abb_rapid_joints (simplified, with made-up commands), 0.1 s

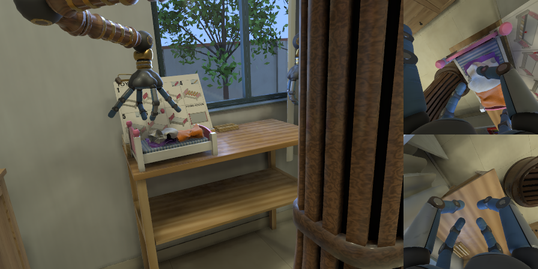R joints 67 91 -108 104 87 -72 -67, 636 -436 909, 0 0 -100, -25 97 0, 48, tips 0 -34 179, 34 0 178, 0 34 178, -34 0 178. L joints 57 90 -102 107 89 -86 -113, 620 329 950, -11 8 -99, 95 29 -9, 44, tips 0 32 179, 146 0 158, 0 -31 178, -144 0 160. Torso joints 344. Base. Camera -446 514 1144, 90 -34 -26, -37 -92 -8
T_ROB_R: MoveAbsJ [67.1,91.3,-107.6,103.6,86.9,-72.4,-67.5], v10, fine, tool0;
T_ROB_R: g_MoveTo 47.7;
T_ROB_R: Set_thumb [0.0,-33.6,178.7];
T_ROB_R: Set_index [34.0,0.0,178.1];
T_ROB_R: Set_middle [-0.1,33.7,178.3];
T_ROB_R: Set_ring [-33.9,0.0,178.4];
T_ROB_L: MoveAbsJ [57.1,90.3,-101.7,107.3,88.8,-86.1,-112.9], v10, fine, tool0;
T_ROB_L: g_MoveTo 43.7;
T_ROB_L: Set_thumb [0.0,32.1,178.7];
T_ROB_L: Set_index [145.7,0.1,157.7];
T_ROB_L: Set_middle [-0.3,-31.2,178.3];
T_ROB_L: Set_ring [-143.7,0.1,159.7];
Set_torso [344.2];
Set_base [0.0,0.0,0.0];

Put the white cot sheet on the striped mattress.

T_ROB_R: g_MoveTo 47.9;
T_ROB_R: Set_thumb [0.0,-33.8,178.6];
T_ROB_R: Set_index [34.3,0.0,178.1];
T_ROB_R: Set_middle [-0.1,34.4,178.4];
T_ROB_R: Set_ring [-33.8,0.0,178.4];
T_ROB_L: MoveAbsJ [57.1,90.1,-101.8,107.2,88.6,-86.0,-113.0], v30, fine, tool0;
T_ROB_L: g_MoveTo 44.3;
T_ROB_L: Set_thumb [0.0,32.2,178.7];
T_ROB_L: Set_index [145.6,0.2,157.8];
T_ROB_L: Set_middle [-0.3,-31.7,178.5];
T_ROB_L: Set_ring [-146.7,0.1,156.7];
